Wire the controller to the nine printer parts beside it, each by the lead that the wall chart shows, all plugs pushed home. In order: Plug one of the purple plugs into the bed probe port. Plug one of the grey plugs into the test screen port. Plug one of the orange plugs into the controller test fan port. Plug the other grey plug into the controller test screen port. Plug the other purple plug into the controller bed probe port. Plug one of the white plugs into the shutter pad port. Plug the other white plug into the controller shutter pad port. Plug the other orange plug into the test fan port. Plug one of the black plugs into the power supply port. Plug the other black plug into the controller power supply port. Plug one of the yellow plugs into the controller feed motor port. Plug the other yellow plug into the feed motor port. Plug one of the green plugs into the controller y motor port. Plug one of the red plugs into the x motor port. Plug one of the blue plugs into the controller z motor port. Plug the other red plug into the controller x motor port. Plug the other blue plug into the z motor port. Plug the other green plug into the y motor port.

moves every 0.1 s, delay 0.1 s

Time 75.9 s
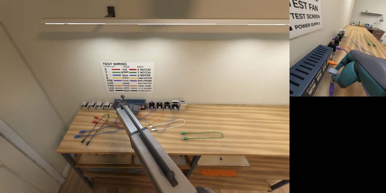C539 R480702449502587550600500498000t516534622i516561622m507533570r492529564l483531557e464655401

hold
hold
hold
hold
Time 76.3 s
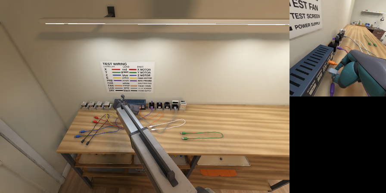C539 R480702450501587550600500498000t516534622i516560622m507533571r492529564l483531557e464654401

hold
R501500502
R502500504
R502500505
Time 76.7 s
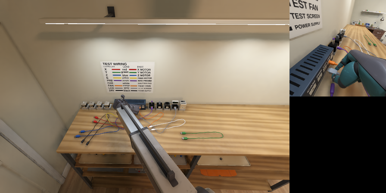C539 R480702450501587550600500498000t516534622i516560622m507533571r492529564l483531557e464654401

R502500505
R501500505
R501500504
R501500504
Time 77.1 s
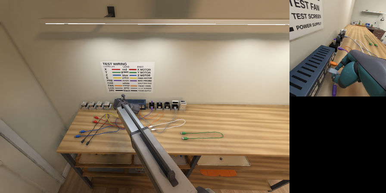C539 R481702452501587550600500498000t516534622i516560622m507533571r492529564l483531557e464655403

R501500504
hold
Rt502509497i501492498l501500501
Rt502511496i501490497
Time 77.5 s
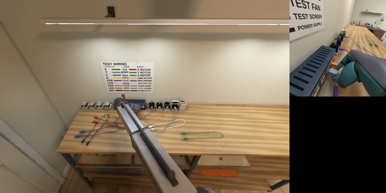C539 R481702453501587550600500498000t515534622i516561622m507533571r492529564l483531557e464655404

Rt503513495i502488497m500500499
Rt503514495i502486496l501500500
Rt503515494i502484495
Rt503516494i503483495
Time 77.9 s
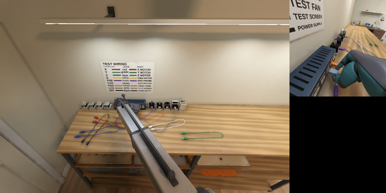C539 R481702453501587550600500498000t515535621i516561622m507533570r492529564l483531557e464655404

hold
hold
R500500503t504519492i503480493
R499501505t504521491i503478492
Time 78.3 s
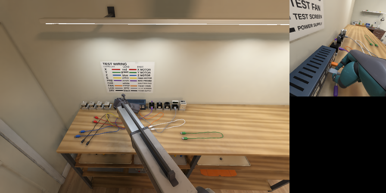C539 R481702453501587550600500498000t515535621i517560622m507533570r492529564l483531557e464655404

R499501507t505523490i504476491
R499501507t505526488i505473489
R499501508t506529486i506470487
R498502509i506468486
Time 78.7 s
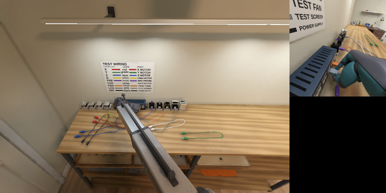C539 R480702454501587550600500497000t514536621i516561622m507533570r492529564l483531557e464655406

R498502509t507528486
R498502508t507527487i506469487
Rt507526488i506470488
R499502507500499500500t507524489i505471489
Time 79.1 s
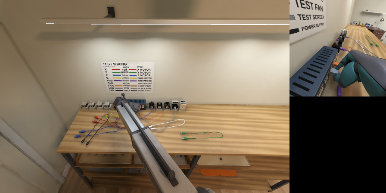C539 R481705457501587550600500497000t514537621i516562622m507533570r492529564l483531557e464658410

Rt507523490i505472489
Rt508521491i505473490
Rt508520491
Ri505474490
hold
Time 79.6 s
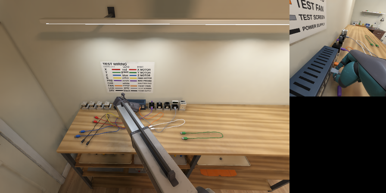C539 R481705458501587550600500497000t514537621i516562622m507533570r492529564l483531557e464658410

Rt508522491i505472490
Rt506518493i504476492
R500503506t502506498i501491498
R500503505t500499500i499500500r500500501
R501502502i499501500r500500501
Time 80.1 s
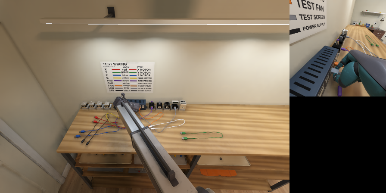C539 R481705458501587550600500498000t513537621i516563622m507533570r492529564l483531557e464658410

R502499499t501499500r500500499
R503487493i500501500r500500499
R504476488500501500500t500498499i500503500
R510475486500504500500i500502500
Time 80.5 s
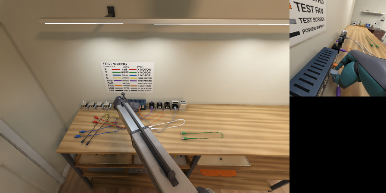C539 R480698454501587550600500498000t514535621i516564622m507533570r492529565l483531557e464653406

R519482487500507500500t500495500i499502500m500501505r499500503l500500502
R533489487500512500500t501493501i499504500m500501510l499500508
R545495486499516500500m500500510r499501509l500500506
R553499485499519500500t501496501m499502509l500501509
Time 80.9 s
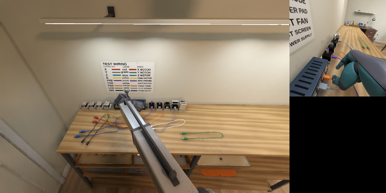C539 R494691447509587549598500481008t514528621i515569622m507533579r492529570l482531562e473645403

R556500484500520499500i500500501m499503505r500501504l500501505
R557500484500521499500m499503505r500501503l500501504
R558500484499521500500r500501503l500501502
R556501485499520500500l500501502
